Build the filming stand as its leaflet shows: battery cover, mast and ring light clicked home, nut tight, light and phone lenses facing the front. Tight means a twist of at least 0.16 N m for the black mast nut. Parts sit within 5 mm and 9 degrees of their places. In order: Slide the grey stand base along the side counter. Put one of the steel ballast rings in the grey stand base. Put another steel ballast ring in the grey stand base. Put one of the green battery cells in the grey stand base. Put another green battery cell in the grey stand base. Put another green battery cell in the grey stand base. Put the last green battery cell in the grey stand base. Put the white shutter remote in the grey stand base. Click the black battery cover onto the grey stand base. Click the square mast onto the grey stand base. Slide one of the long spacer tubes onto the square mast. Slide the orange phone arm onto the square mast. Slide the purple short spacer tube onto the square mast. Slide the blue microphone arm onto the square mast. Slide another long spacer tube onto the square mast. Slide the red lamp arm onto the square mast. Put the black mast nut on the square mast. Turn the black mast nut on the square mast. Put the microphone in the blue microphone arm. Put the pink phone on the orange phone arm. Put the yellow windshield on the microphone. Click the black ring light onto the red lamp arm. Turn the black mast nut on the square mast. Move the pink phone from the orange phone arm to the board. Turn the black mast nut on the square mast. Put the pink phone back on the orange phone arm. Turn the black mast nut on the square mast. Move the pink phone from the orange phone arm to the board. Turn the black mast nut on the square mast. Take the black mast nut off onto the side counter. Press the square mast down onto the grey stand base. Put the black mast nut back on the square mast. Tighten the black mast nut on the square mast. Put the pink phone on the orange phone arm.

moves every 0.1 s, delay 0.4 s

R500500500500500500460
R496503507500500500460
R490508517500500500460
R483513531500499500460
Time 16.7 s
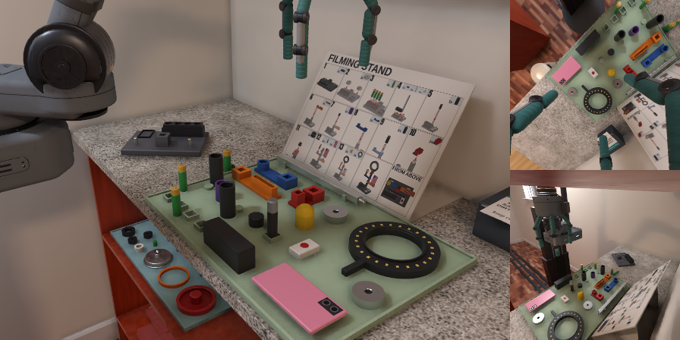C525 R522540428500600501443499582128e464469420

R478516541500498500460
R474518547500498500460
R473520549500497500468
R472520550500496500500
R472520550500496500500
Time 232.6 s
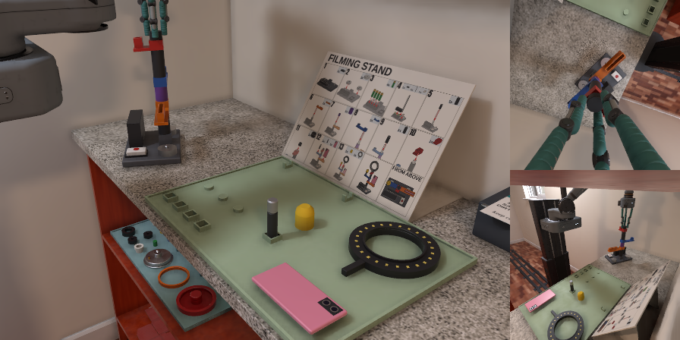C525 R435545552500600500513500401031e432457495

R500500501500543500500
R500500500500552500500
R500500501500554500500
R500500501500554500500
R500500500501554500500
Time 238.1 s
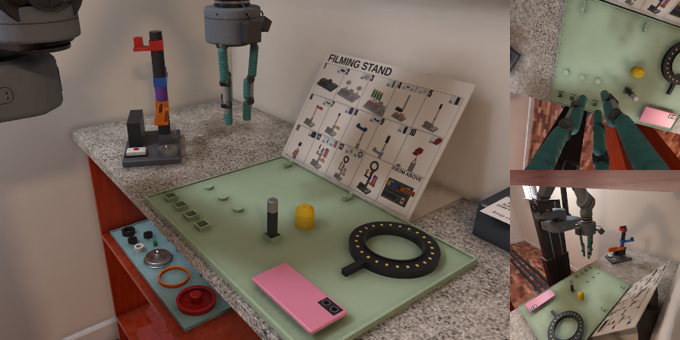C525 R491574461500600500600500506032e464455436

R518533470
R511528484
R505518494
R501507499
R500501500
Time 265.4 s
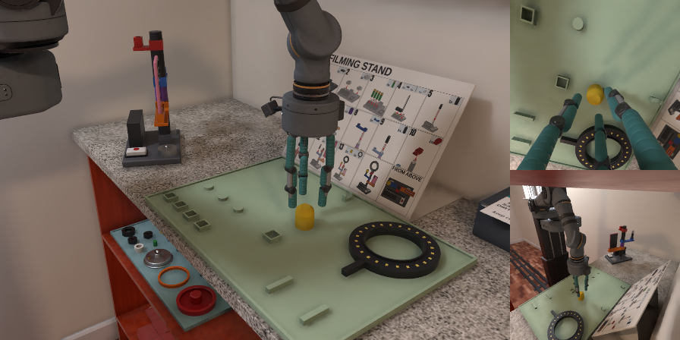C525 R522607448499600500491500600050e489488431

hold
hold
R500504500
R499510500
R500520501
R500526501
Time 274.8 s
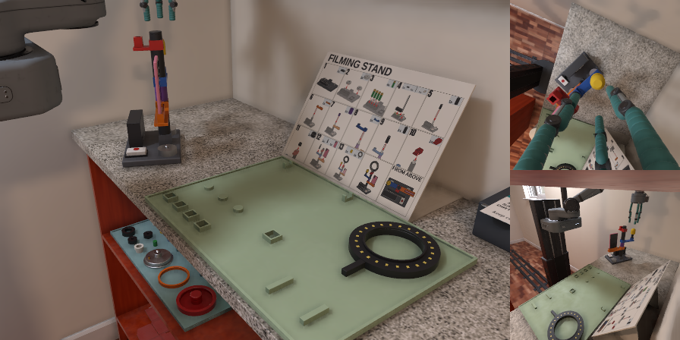C525 R438536566499600499482501598058e434466506

R536513450499492501500
R536514450500491500500
R536515450500491500500
R535516449499491500500
R535517450499491500500
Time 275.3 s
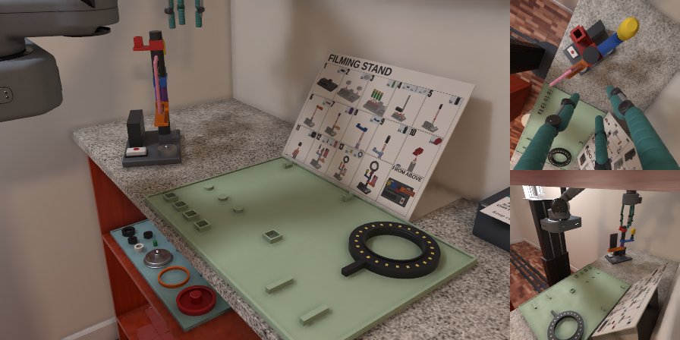C525 R458540539499600499468500595058e447458480

R536519451500490500500
R536519451500490501500
R536519450500490500500e517504470
R536520451500490500500e517505471
R534521451500490500500e518507474
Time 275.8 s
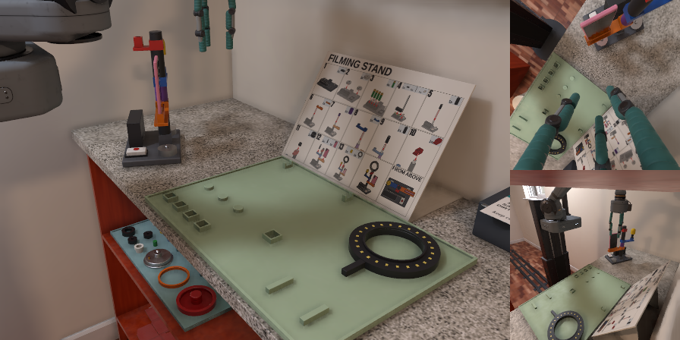C525 R478549512499600500452500588058e456455460

R535521452500490500500
R535522452500490500500
R535522452500490499500
R535523451500490499500
R534524452500490499500
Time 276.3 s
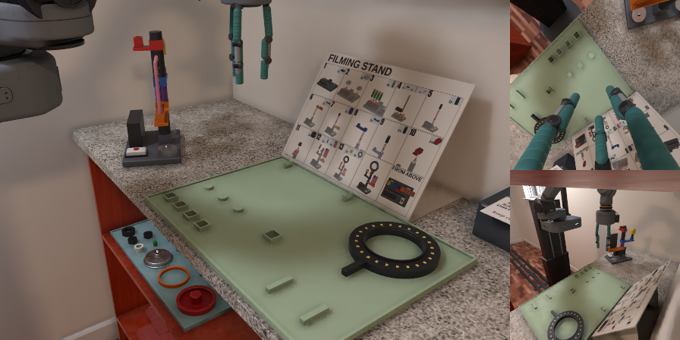C525 R497560485499600500435499576058e465458445

R534525453500490499500
R534526453499491499500
R534527453499492499500e522525475
R533528454500492499500
R532530454500492499500
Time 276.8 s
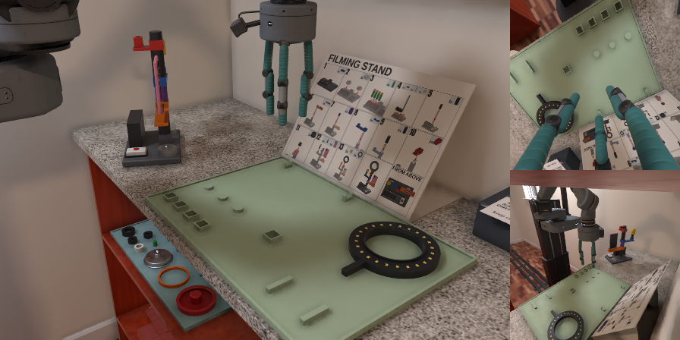C525 R516572459499600501422499563058e478465432

R532532456500492499500
R532535458500493499500
R529538462500495499500
R523541469500496499500
R516538479
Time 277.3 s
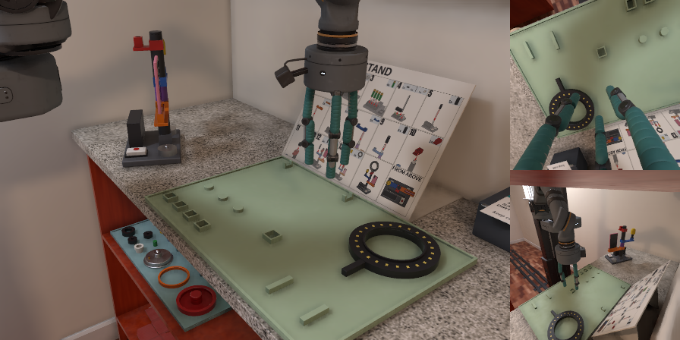C525 R534588434499600501413499550058e491480419

R509531490
R504519498
R502508501
hold
hold
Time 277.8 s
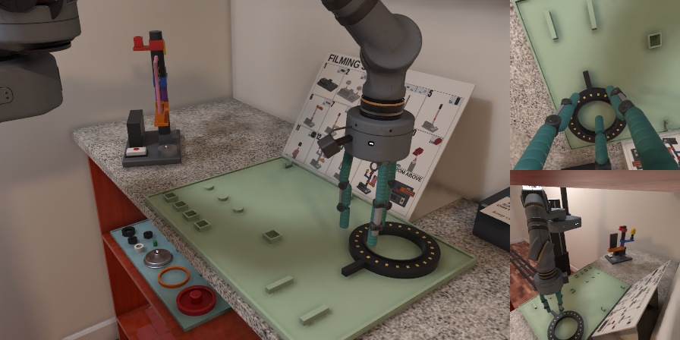C525 R546608417498600501410498543058e501500411

R500500500
hold
hold
R500504501
R500509502
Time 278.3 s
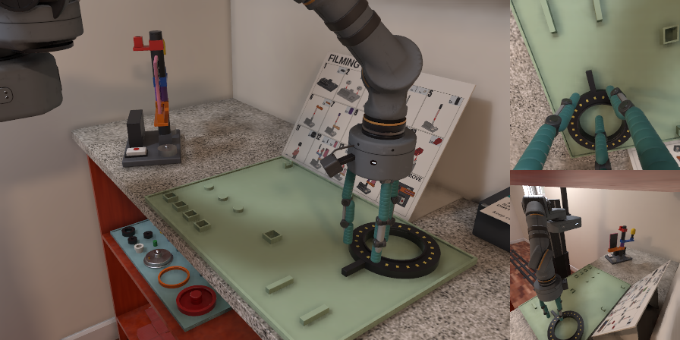C525 R547612417500600501410499543058e501502412

R500515501
R501518500
R500516500
R500510500
R500504500
R500501500
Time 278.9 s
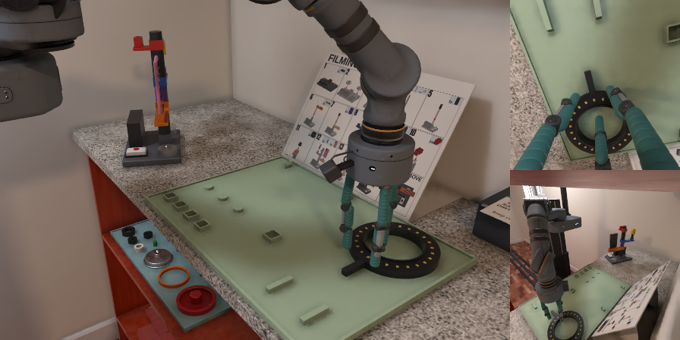C525 R547618417499600501410499543058e502507412

hold
R500500500500499500463
hold
R500500500
hold
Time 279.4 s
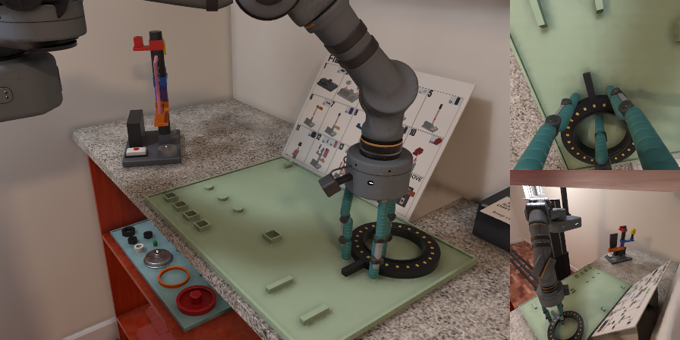C525 R547620417500600501410499543058e502509412

hold
hold
hold
hold
R500499500
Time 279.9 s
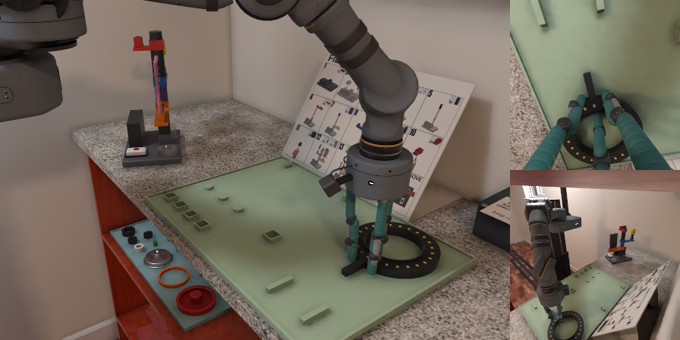C525 R547620417500600501409499542031e502509412

R500496500
R501491500
R500485500
R500481500e497485498
R500482500e497487498
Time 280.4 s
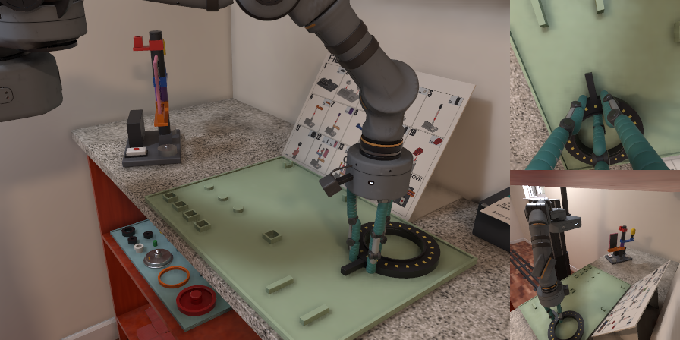C525 R547619417500600501409499542030e502508412

R500487500e497492498
R500494500
hold
hold
hold
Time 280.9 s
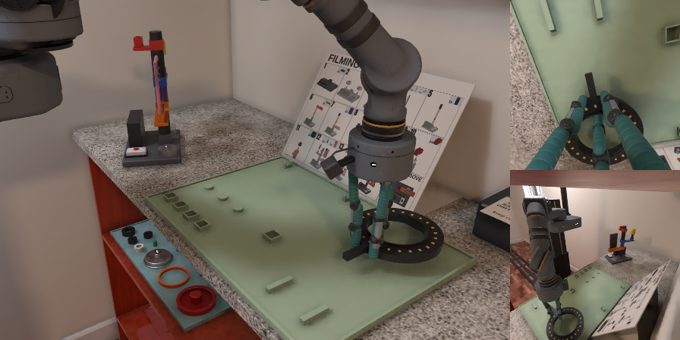C525 R547612417500600501409499542030e501502412

hold
hold
hold
R500500499
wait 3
R493488504
R485476509499500500500
R473468518497500503500
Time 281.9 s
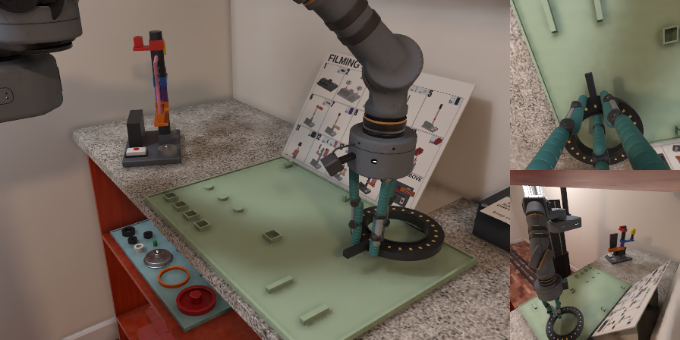C525 R547611417499600501409499542030e501502411

R462467525494500506500
R457468530491500508500
R455470533488500509500
R454471534485501508500
R454471535483501506500
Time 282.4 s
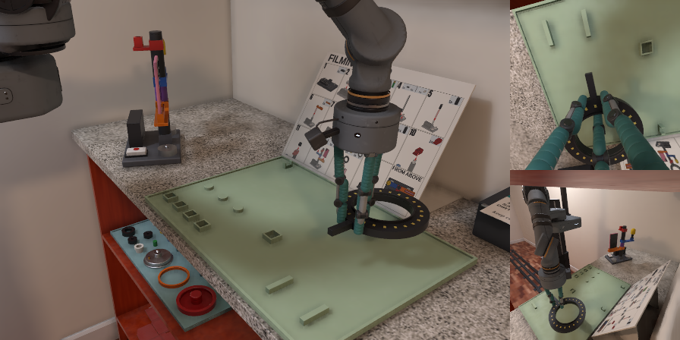C525 R536600423497600496409499542030e495488417

R455471535481500503500e479488553
R456472536479499500500
R456473536477499495500
R457473537477499490500
R458473539478498485500
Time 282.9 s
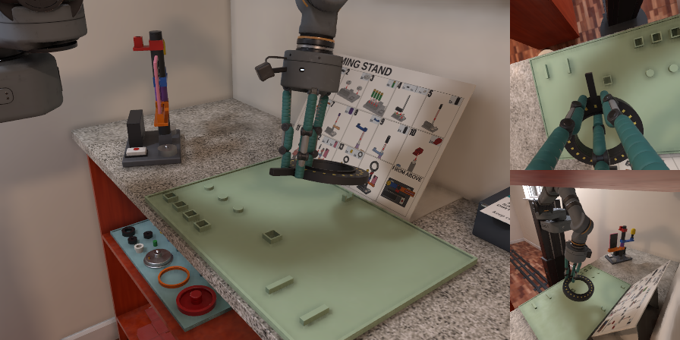C525 R512584441486594469410501544030e485475441

R459473539479496481500
R461474539482495477500
R463475538486494474500e445509549
R465476538490493472500e444511542
R467477537494491471500
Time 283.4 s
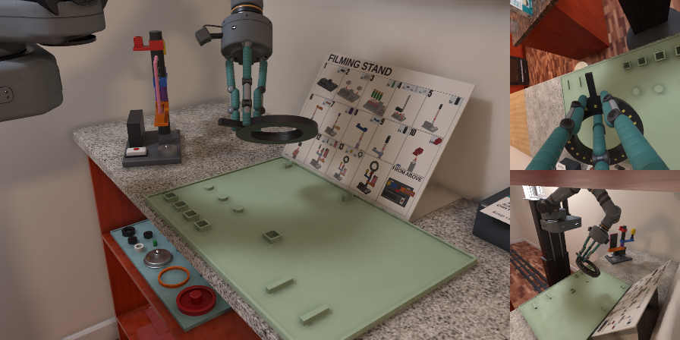C525 R489569461506576435413536534030e464472473

R468479536498490471500
R469481536501489471500
R471480536505489471500
R472481536508488473500
R472481536510486474500
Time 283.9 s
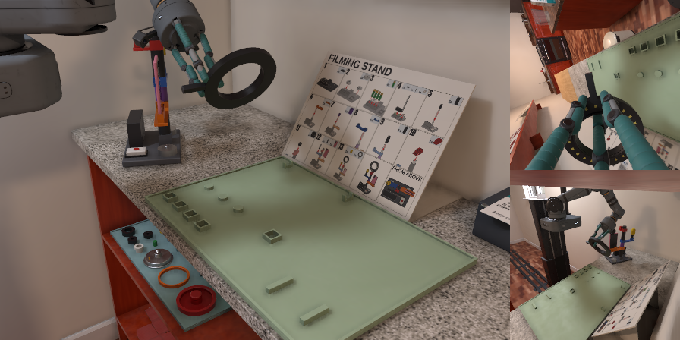C525 R469556482553547430446583514030e434476494

R472482536512485475500
R472482536514485477500
R473482537516484479500e461512501
R473483538518483481500
R472483539519483483500
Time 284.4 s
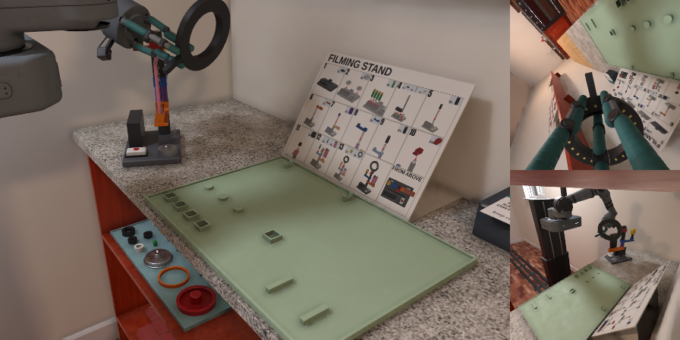C525 R455546500583525451483596521030e407482503

R471482541520482485500
R470483543521482487500
R469484546522481489500
R469485548521481491500
R470489548517484493500
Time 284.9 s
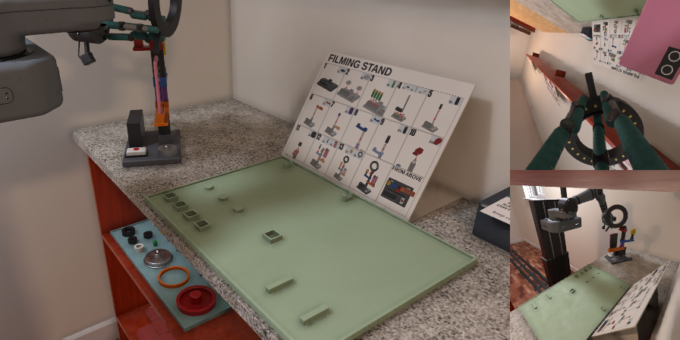C525 R440537521599505484504585552030e388487504

R472494544512488495500
R481504532506493498500
R490512518502497499500
R498509506
R501503501
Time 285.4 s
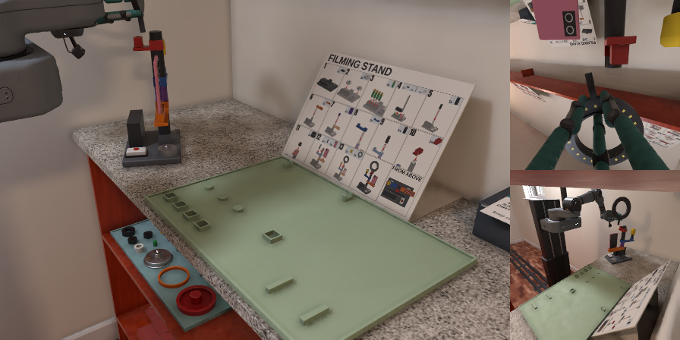C525 R423530548599490513496561579030e375492509

hold
hold
R500502499500500502500
R501503499500500503500e505501495
R501503498
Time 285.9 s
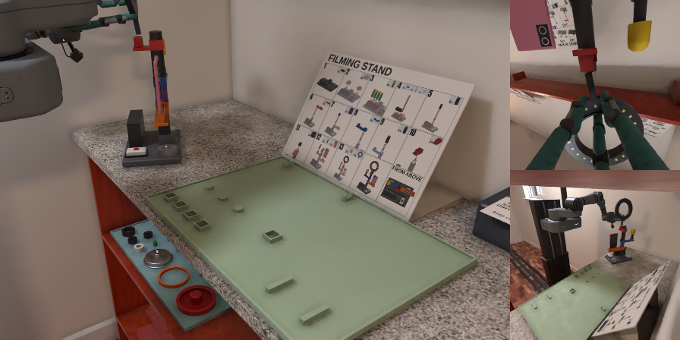C525 R421533551598489515495561579030e372497511

R501503499
R499503501
R497502502
R497501503
R498501502500500501500
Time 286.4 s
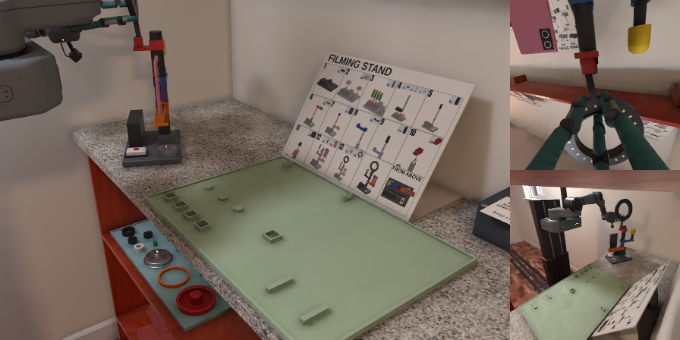C525 R422535550599492515493560579030e374497510

R500502500502500504500
R503502498504500506500
R505503496506500508500
R505505495506500508500
R503503497504500505500
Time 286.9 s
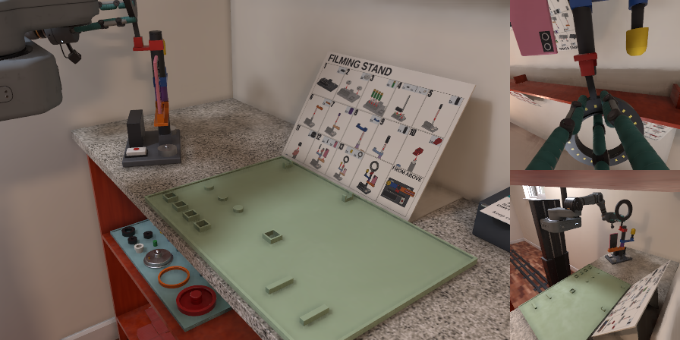C525 R421536551599493514493560580030e373497510

R501501499
hold
hold
R500504500
R501509500
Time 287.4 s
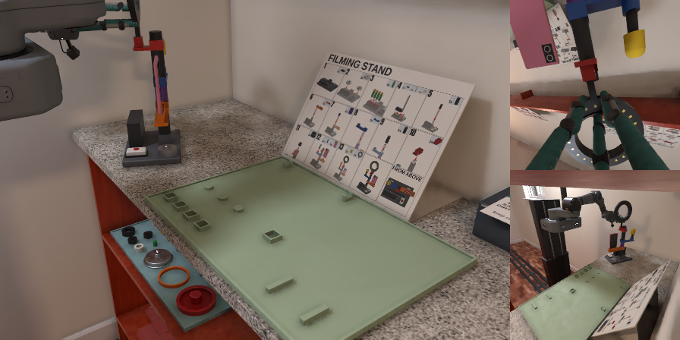C525 R422537549599502514486552584030e377495506

R500510500
R500508500500499501500
R501506500500499503500
R503507500499500505500
R504507500
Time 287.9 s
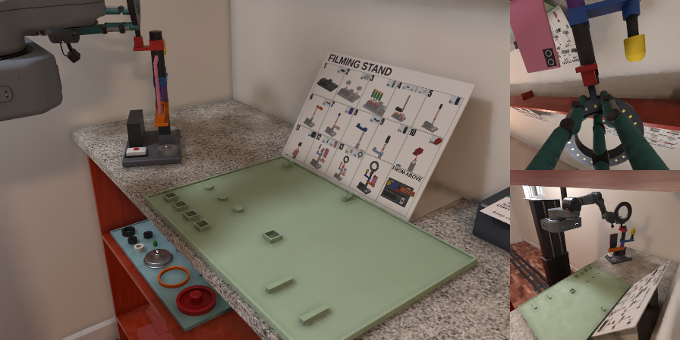C525 R422540550599502514487552584030e376498507

R504507501499500503500
hold
hold
R505506501499501503500
R505507501
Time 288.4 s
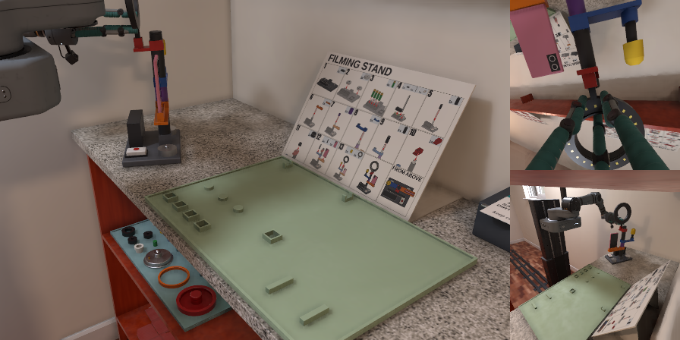C525 R422541549599504516484551584030e377498506

hold
R505506501
R504504501
R503501501499501501500
R503499501
R503497500
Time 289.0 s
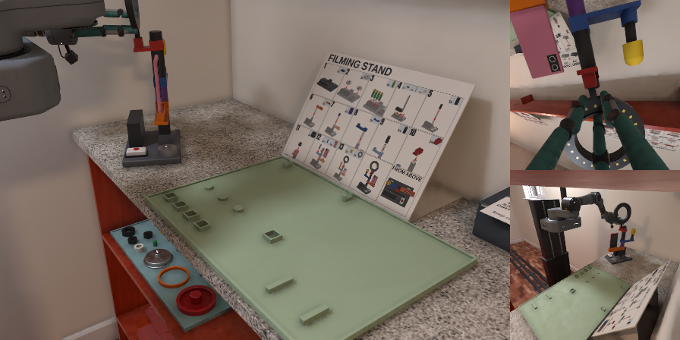C525 R422541549599505516484551585030e377497506

R503497500
hold
hold
hold
R501495500
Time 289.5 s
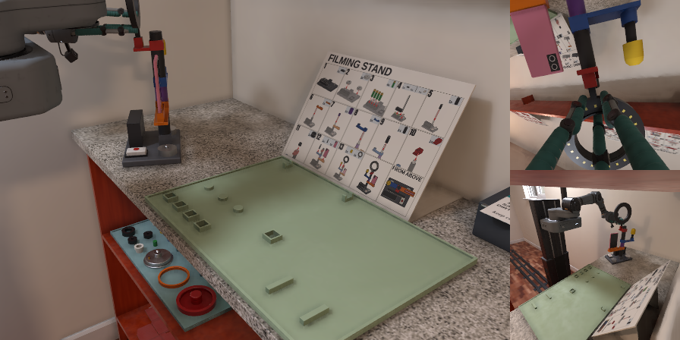C525 R422540549599507515484552584030e377496505

R501492499
R500492499
hold
R498501500
R499506500
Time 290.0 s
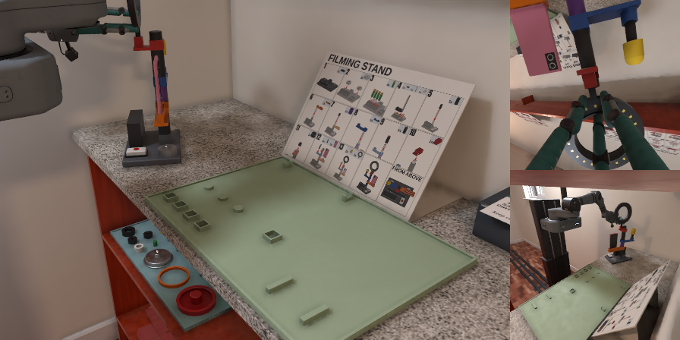C525 R423540550599508514483552584030e378494505

R500507500
R500506499
R500507499499500503500
R502508500499500505500
R503507500499500505500
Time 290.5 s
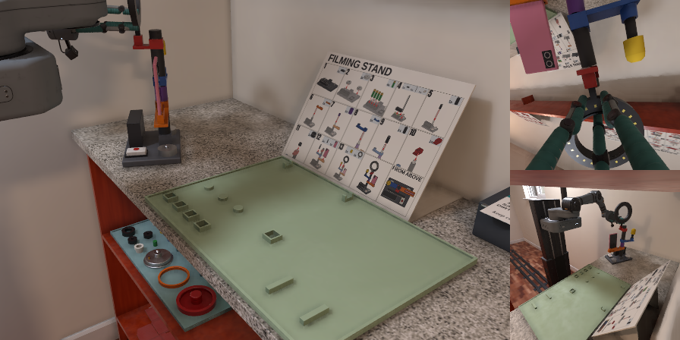C525 R423540550599506515484551584030e377496506

hold
hold
hold
R504508500499501504500
R504509500499501505500
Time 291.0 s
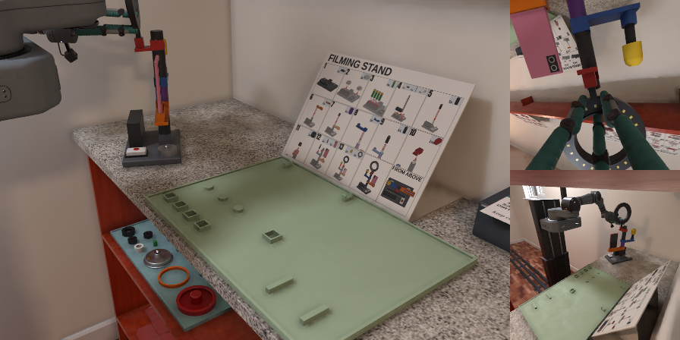C525 R422541549598508516482551584030e378496505

R505509500
R505508501
R504504501498501502500
R502500500498501501500
R502498500
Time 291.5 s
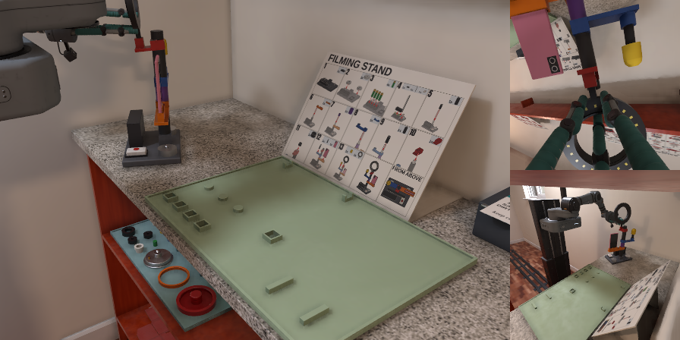C525 R422541549598509516481550584030e378496505

R501497499
hold
R500498499
hold
hold
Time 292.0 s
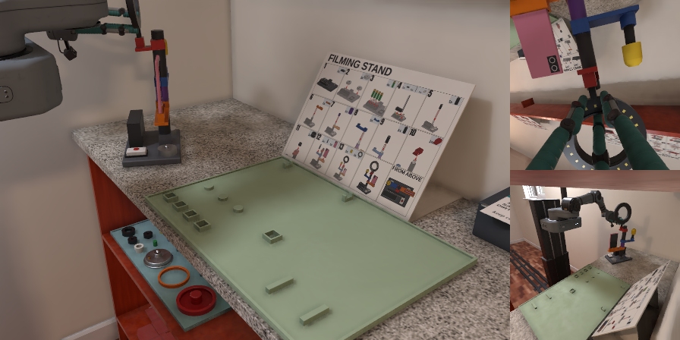C525 R423541550598511515481552584029e379494505

R500499500
R500499500501500499523
hold
hold
hold
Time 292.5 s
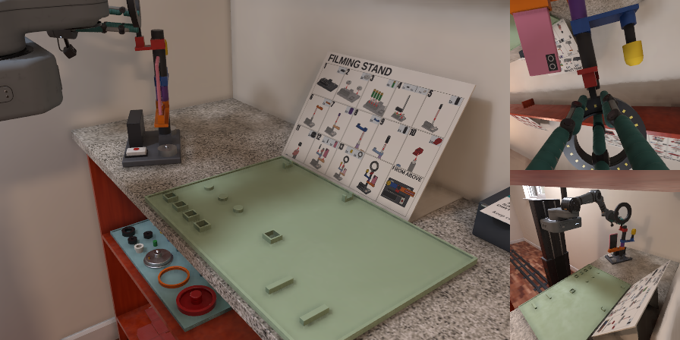C525 R423540549598512515481552583029e379493504

hold
hold
R498500499
R487499498
R476497494500501500490
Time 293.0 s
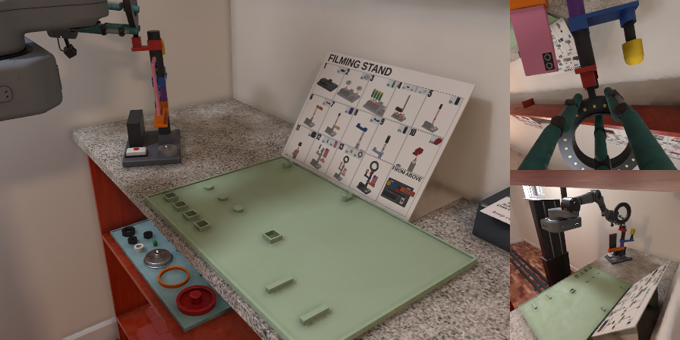C525 R423540549598511515481551584053e379494505

R472493483501504503500
R476489470503509508500
R486486462505515513500
R495486460507520517500
R501487464508522519500
